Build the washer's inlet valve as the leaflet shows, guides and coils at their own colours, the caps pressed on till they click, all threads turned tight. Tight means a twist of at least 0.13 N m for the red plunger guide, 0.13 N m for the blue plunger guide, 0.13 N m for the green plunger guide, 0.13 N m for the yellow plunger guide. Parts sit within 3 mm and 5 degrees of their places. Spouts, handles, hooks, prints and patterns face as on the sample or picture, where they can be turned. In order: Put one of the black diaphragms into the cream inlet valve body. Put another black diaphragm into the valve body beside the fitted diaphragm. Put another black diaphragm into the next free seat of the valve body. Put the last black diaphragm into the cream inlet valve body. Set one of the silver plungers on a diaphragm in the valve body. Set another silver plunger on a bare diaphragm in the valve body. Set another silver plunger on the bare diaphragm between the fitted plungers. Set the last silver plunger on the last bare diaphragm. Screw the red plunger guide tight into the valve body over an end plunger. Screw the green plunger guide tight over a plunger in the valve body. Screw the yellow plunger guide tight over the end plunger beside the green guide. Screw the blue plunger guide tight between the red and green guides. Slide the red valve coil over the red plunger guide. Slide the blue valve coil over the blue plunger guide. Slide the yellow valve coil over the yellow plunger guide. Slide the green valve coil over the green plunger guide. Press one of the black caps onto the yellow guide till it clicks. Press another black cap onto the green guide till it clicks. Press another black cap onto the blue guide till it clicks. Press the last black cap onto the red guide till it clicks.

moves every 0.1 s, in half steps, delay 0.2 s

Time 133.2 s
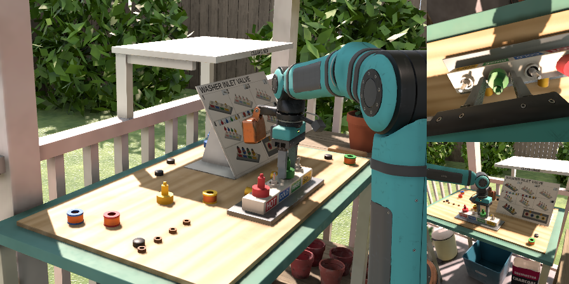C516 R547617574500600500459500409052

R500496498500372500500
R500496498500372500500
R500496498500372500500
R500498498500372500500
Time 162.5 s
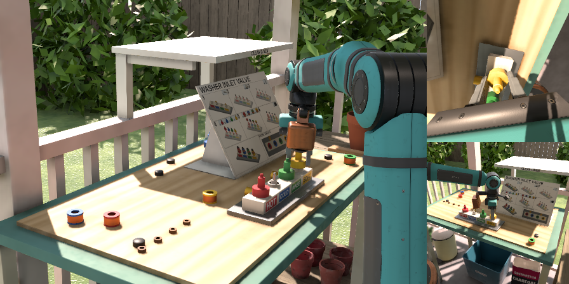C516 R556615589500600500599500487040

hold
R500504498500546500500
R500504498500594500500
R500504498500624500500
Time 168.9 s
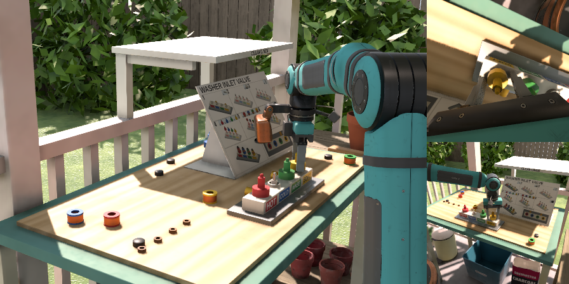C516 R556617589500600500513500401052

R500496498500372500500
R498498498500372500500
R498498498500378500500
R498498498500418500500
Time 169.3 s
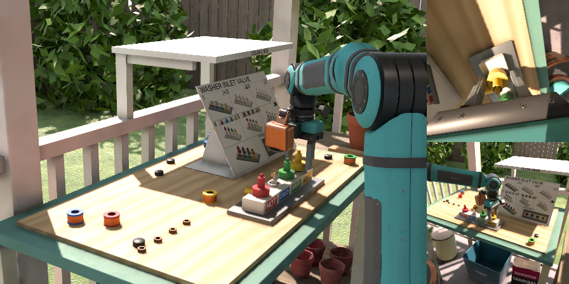C516 R556616589500600500582500443052

R500496498500462498500
hold
hold
R498498496500500500500
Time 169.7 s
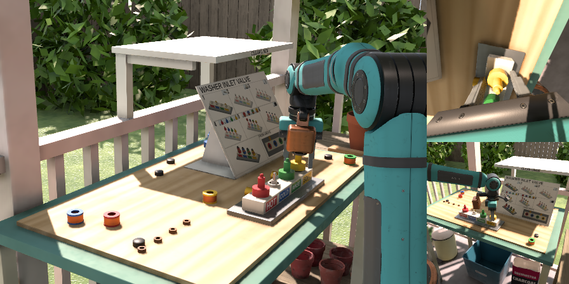C516 R556616590500600500599500487052

R498498496500500500486
hold
R500496498
hold
hold
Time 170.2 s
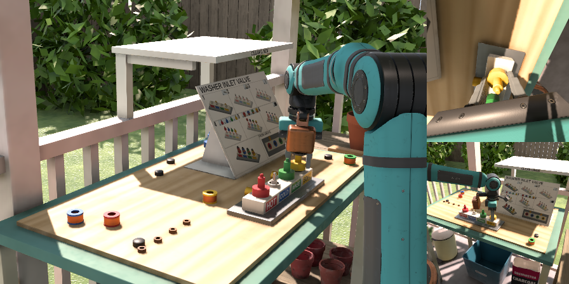C516 R556617589500600500599500487041

R500496498500500500496
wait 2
R500496498500546500500
R500496498500594500500
R500496498500624500500
R500496498500628500500
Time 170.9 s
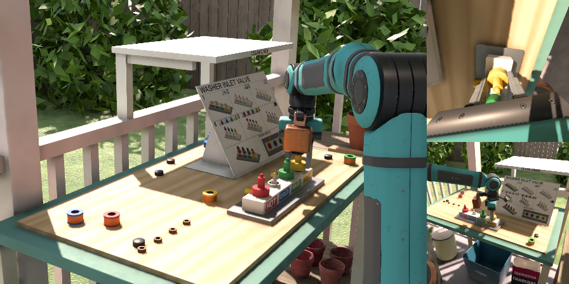C516 R556617589500600500592500462041

R500496498500628500500
R500496498500628500500
R500496498500630500500
R500496498500630498500
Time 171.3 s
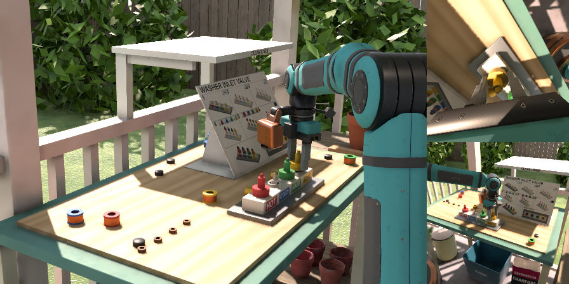C516 R556617589500600500544500410041

R500496496500630498500
R500496496500628500500
R500496496500628500500
R500496496500628500500
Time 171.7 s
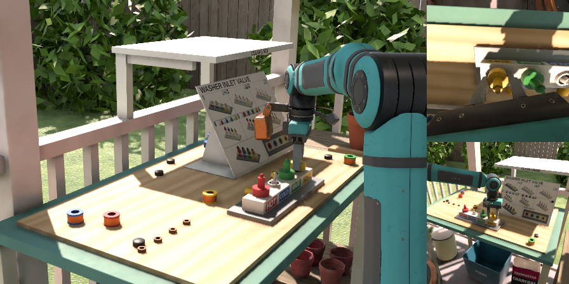C516 R556617590500600500462500408041

R500496496498628500500
R500496496498628500500
R500496496498630500500
R500496496498628500500
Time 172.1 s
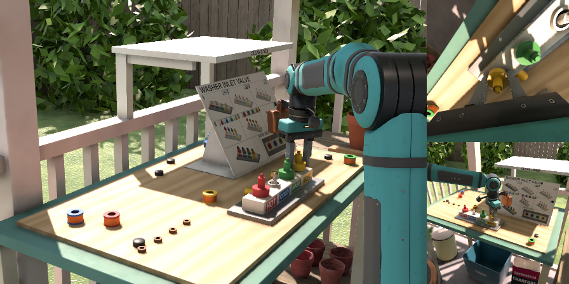C516 R556617590500600500403500476041

R500496496498628500500
R500496496500628500500
R498496496500628500500
R498496496500628500500
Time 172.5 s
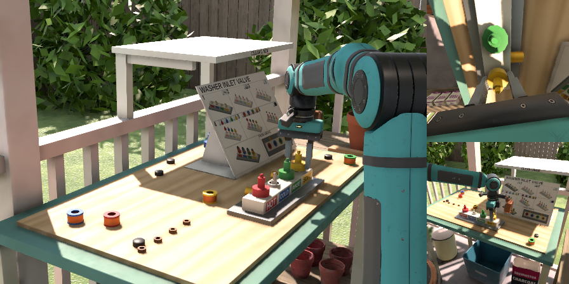C516 R556617590500600500418500557041

R498496496500628500500
R498496496500628500500
R498496496500628500500
R498496496500628500500
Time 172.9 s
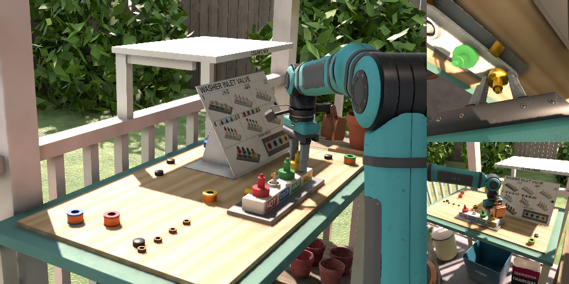C516 R557617590500600500476500597041

R498496496500628500500
R498496498500628500500
R498496498500628500500
R498496498500622500500
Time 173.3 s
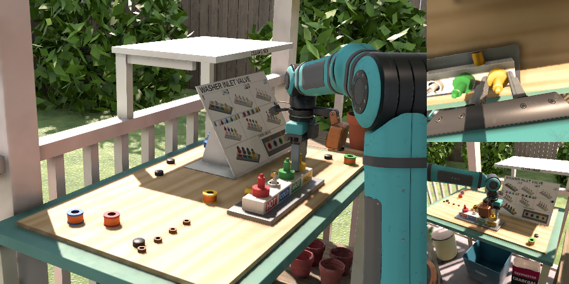C516 R556617589500600500556500583041

R498496498500582500500
R498496498500538500500
hold
hold
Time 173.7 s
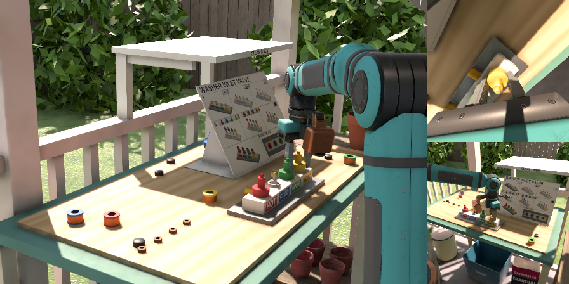C516 R556617589500600500595500530041

R500496498500500500500
hold
hold
R498496498500500500511
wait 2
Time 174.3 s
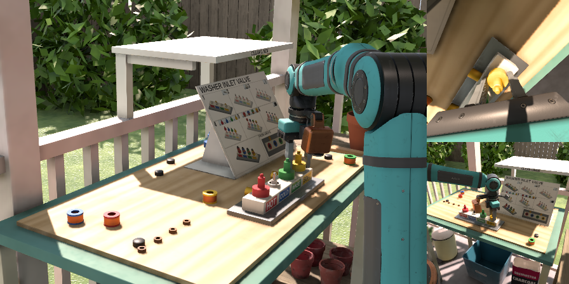C516 R556617589500600500596500529041

hold
R500498498500474500500
R500498498500430500500
R500498498500392500500
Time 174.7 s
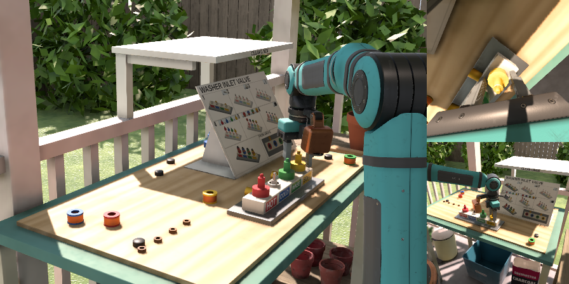C516 R556617589500600500596500529052

R500496498502376500500
R500496496502372500500
R498496496502372500500
R498498498500372500500
